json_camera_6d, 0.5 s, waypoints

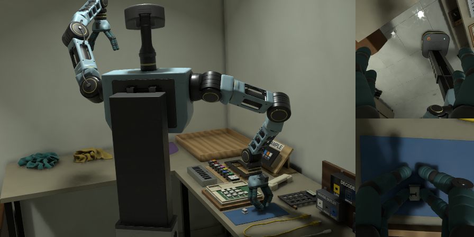R 364 374 1889, 19 97 -13, -93 14 -34, 8, tips 19 -12 130, 19 13 130, -19 14 131, -19 -14 131. L -362 -341 2132, 6 97 22, 97 -1 -22, 112, tips 19 66 131, 19 -66 131, -19 -66 131, -19 66 131. Base. Camera 836, -6 -97 -22
{"right": {"position": [0.364, 0.374, 1.889], "rotation": [0.312, -0.189, -0.931, -0.931, 0.136, -0.339], "gripper": 0.008, "thumb": [0.019, -0.012, 0.130], "index": [0.019, 0.013, 0.130], "middle": [-0.019, 0.014, 0.131], "ring": [-0.019, -0.014, 0.131]}, "left": {"position": [-0.362, -0.341, 2.132], "rotation": [0.217, -0.229, 0.949, 0.975, -0.005, -0.224], "gripper": 0.112, "thumb": [0.019, 0.066, 0.131], "index": [0.019, -0.066, 0.131], "middle": [-0.019, -0.066, 0.131], "ring": [-0.019, 0.066, 0.131]}, "base": [0.000, 0.000, 0.000]}

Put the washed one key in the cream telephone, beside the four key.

{"right": {"position": [0.359, 0.340, 1.892], "rotation": [0.310, -0.196, -0.930, -0.935, 0.115, -0.336], "gripper": 0.009, "thumb": [0.019, -0.013, 0.131], "index": [0.019, 0.012, 0.131], "middle": [-0.019, 0.011, 0.130], "ring": [-0.019, -0.011, 0.130]}, "left": {"position": [-0.361, -0.341, 2.132], "rotation": [0.216, -0.230, 0.949, 0.975, -0.005, -0.224], "gripper": 0.112, "thumb": [0.019, 0.066, 0.131], "index": [0.019, -0.066, 0.131], "middle": [-0.019, -0.066, 0.131], "ring": [-0.019, 0.066, 0.131]}, "base": [0.000, 0.000, 0.000]}
